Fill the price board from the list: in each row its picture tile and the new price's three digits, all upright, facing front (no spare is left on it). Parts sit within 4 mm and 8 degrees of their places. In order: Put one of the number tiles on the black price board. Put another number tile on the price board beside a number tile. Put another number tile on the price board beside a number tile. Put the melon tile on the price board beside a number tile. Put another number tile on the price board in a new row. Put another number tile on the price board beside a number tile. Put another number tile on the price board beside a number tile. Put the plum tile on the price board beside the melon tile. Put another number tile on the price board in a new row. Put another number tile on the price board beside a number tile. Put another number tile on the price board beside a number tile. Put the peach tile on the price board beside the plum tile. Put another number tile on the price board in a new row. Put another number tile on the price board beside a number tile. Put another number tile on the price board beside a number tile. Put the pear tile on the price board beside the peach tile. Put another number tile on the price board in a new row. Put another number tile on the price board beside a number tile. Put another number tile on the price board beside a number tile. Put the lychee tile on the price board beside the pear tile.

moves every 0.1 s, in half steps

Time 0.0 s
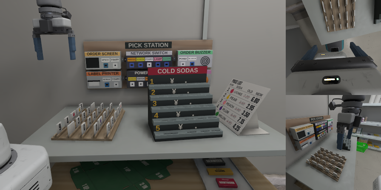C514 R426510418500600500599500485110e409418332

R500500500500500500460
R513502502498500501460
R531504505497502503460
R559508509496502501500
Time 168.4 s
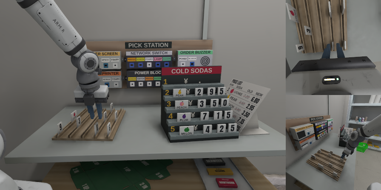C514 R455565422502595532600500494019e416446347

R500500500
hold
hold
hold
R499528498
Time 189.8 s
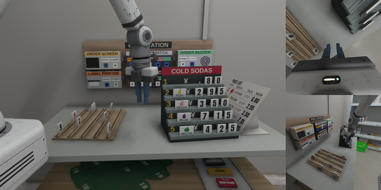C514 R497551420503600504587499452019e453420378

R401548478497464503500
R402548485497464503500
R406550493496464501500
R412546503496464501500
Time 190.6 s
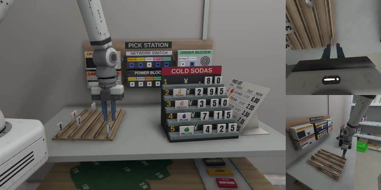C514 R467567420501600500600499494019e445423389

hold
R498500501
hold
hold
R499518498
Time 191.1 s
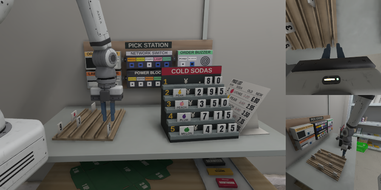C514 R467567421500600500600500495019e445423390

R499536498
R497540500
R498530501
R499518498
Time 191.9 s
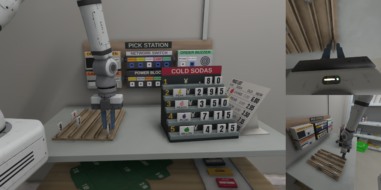C514 R466576420500600500600500495019e448429395

hold
hold
hold
hold
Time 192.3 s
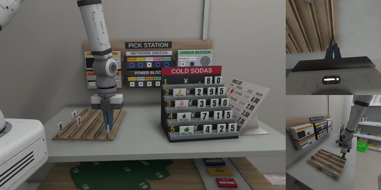C514 R466576420500600500600500495005e448429395

hold
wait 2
R500480500
R503460500500502500500
R514438501500510500500
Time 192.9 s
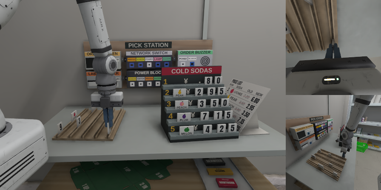C514 R466572421500600500600500495004e447426393

R530430503500518500500
R553424509500528500500
R569426512500536500500
R580428512500538500500
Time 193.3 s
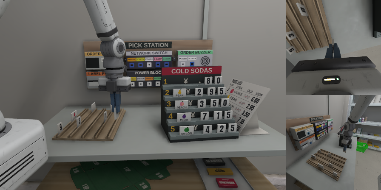C514 R476557422500600500597500477004e445419383

R584434514500540500500
R588438516500540500500
R591442519500540500500
R594444519500538500500
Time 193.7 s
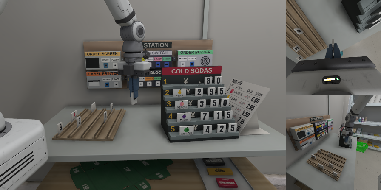C514 R494544425500600500587500451004e449418379

R594448519499538498500
R595452520499540498500
R595454523500540500500
R596458525500540500500
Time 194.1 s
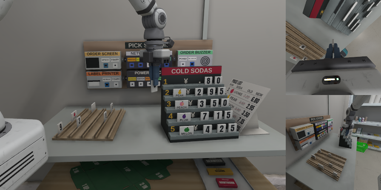C514 R513534429500600500570500429004e456422379

R599460525502540499500
R599466528502538499500
R600472532500538500500
R600484538500540500500
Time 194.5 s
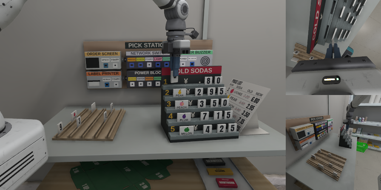C514 R533527434500600500548500412004e466431382

R598492539499540498500
R588504540500540497500
R575514540502538499500
R553520533502532499500
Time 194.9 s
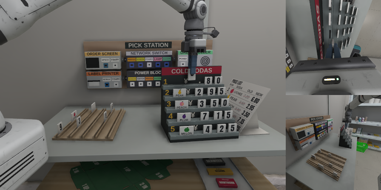C514 R551527442500600499521499402004e478449389

R534518523502524499500
R515508511502514499500
R504502505
R500500500500500500500
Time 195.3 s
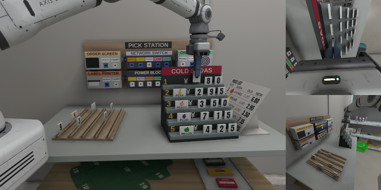C514 R556530445500600500510500400004e481456391

hold
hold
R500506500
R500512500
R500520500
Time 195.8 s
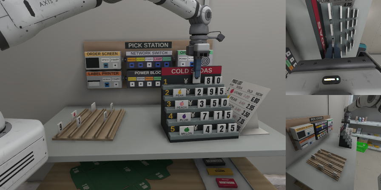C514 R556531445500600500510500401004e482457391

R500524500
R500524500
R500520500
R500510500
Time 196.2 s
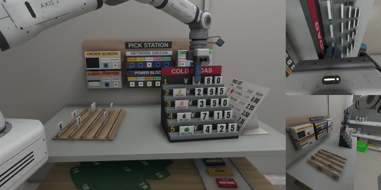C514 R556536446500600500510500401004e482458392

hold
hold
R500500500500500500515
hold
hold
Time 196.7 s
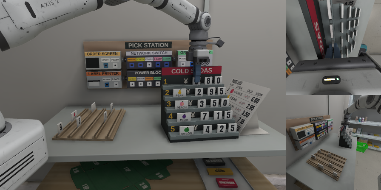C514 R556536446500600500510500401006e482458392

hold
hold
hold
R500488500
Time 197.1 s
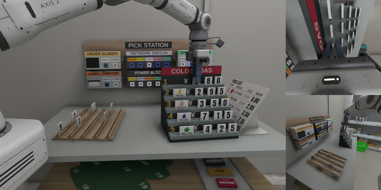C514 R556536446500600500510500401019e482458392

R500468500
R495448491500496500500
R485438476500490500500
R461446465500482500500
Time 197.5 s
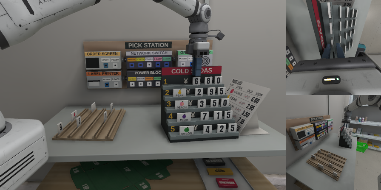C514 R554528444500600500513500401019e480453390

R431460464500476500500
R403480471500472500500
R389500480500470500500
R385516484498468501500
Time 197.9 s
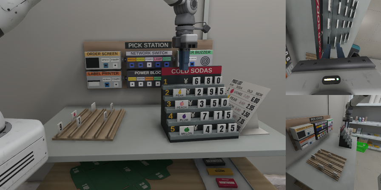C514 R537523438501600500531500405019e468433384

R384526490498470501500
R384530495498470501500
R385534497500470500500
R388536500500470500500
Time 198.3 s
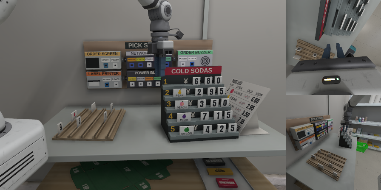C514 R514529437501600500551500414019e455423381

R388538503500470500500
R388540506498470501500
R389544507498470501500
R392544507500470503500
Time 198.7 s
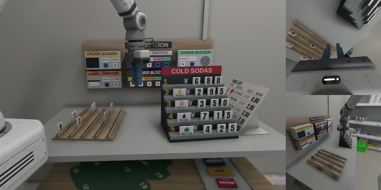C514 R491537438501600500568499427019e445419382

R390544509501470502500
R390544511500470500500
R390546514500470500500
R393548517500470500500
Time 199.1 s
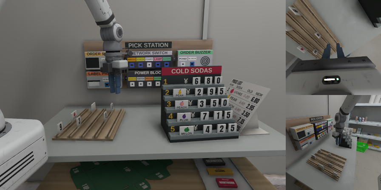C514 R469546440501600500582499443019e437418387

R393548517501470502500
R392546520500470503500
R394546522498470501500
R395546529500470500500
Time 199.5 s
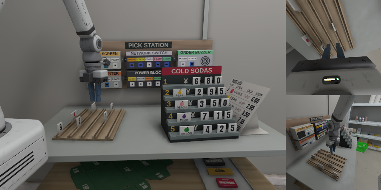C514 R447556444501600500592499462019e429421394

R395546531500470500500
R401542536501470502500
R408538541501470502500
R427528541501472502500
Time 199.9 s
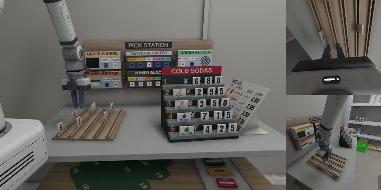C514 R427565452501600500598499482019e419427404

R450518534500476500500
R472508522500486500500
hold
R498500501501498502500
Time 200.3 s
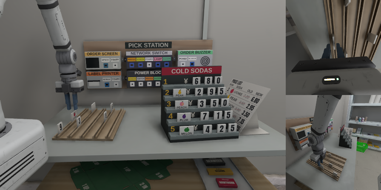C514 R420567457501600500600499494019e415430408

hold
hold
R503518503
R505536503
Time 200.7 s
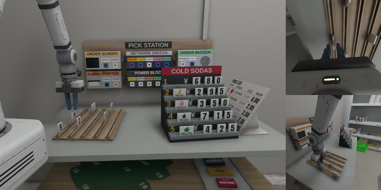C514 R420568457501600500600499494019e415430408

R505542503
R503532500
R500518500
R500508500500500500500
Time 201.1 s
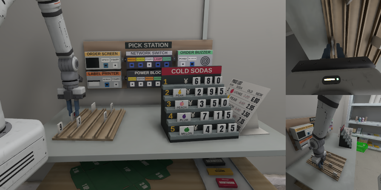C514 R421575457500600500600500494019e416435412

hold
hold
R500500500500500500481
hold
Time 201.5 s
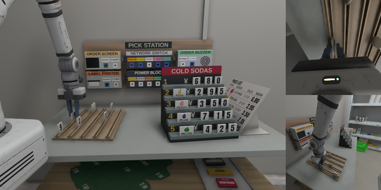C514 R421576457500600500600500494015e416435413

hold
hold
hold
hold
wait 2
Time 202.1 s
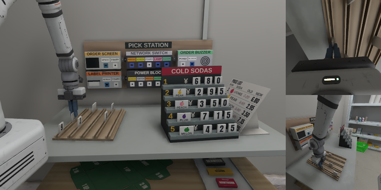C514 R421576457500600500600500494004e416435413

R499480498
R504462499
R532450494500508500500
R563452487500516500500
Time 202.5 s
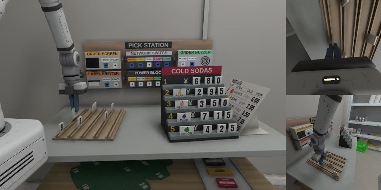C514 R424568456500600500600500491004e417431409

R589450483500526500500
R598448478500532500500
R599446474500536500500
R601446472500536500500
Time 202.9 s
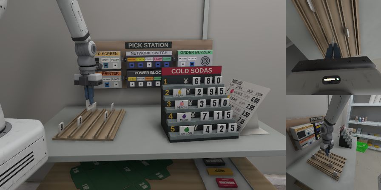C514 R444558452500600500595500469004e427425400

R601446475499536498500
R601446475499536498500
R602448474499536498500
R602450474500536500500
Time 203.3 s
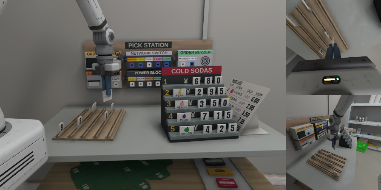C514 R465547446500600500584500446004e435420391

R602452474500536500500
R604452475500536500500
R605452477499534498500
R605454477499534498500
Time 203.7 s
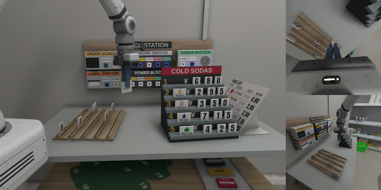C514 R486538441500600500568500427004e443419385

R605458480499536498500
R606460481500536500500
R610462486500536500500
R611466490500536500500
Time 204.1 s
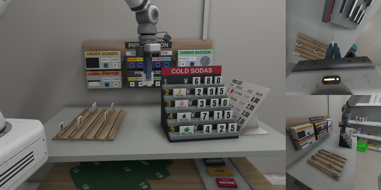C514 R507529438500600500547500412004e451421381

R611474496499536498500
R612482503500536497500
R604496515502536499500
R588510527500534500500
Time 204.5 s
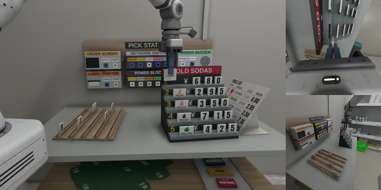C514 R529527439500600500523500403004e463429383

R559520531500528500500
R534520526500522497500
R515510514500514497500
hold
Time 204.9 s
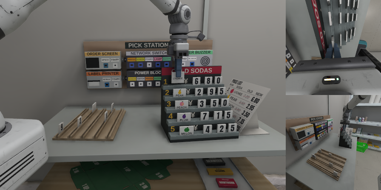C514 R536530443501600499510499400004e469438388

hold
hold
R498506501
R498512504
R500520503
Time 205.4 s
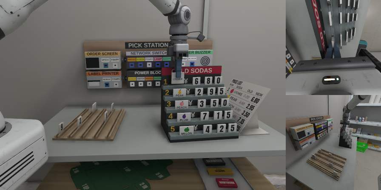C514 R536531444501600499510499400004e469438388

R500524500501500502500
R499524498
R500520500
R500512500
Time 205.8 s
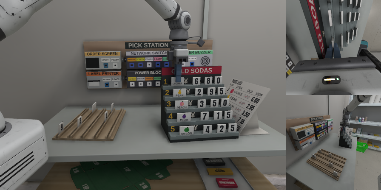C514 R536536444500600500510500400004e470440389

hold
hold
R500500500500500500515
hold
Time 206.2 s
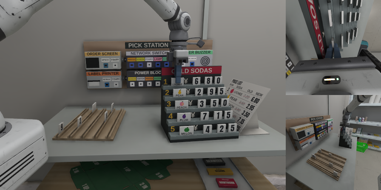C514 R536536444500600500510500400004e470440389

hold
hold
R500496500
R500478500
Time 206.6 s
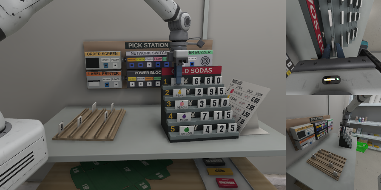C514 R536536444500600500510500400019e470440389

R500456497
R501434492
R503426482
R505426463
